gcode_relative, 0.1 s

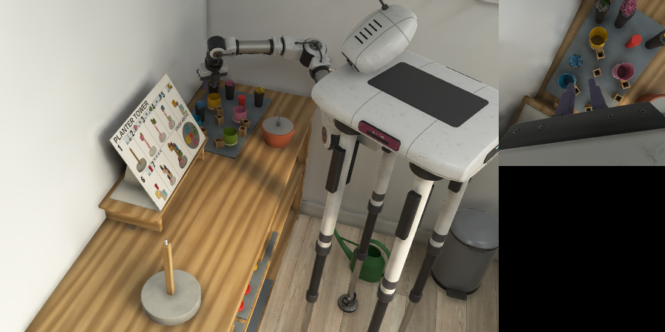R 829 85 1001, 33 -12 -94, -33 -94 0, 26. Base. Camera -568 1269 2164, 53 -54 -66, -69 -72 4

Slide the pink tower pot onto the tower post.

G91 G1 X4.0 Y-6.5 Z0.5 A-0.1 B-0.2 C-4.2 S26.1
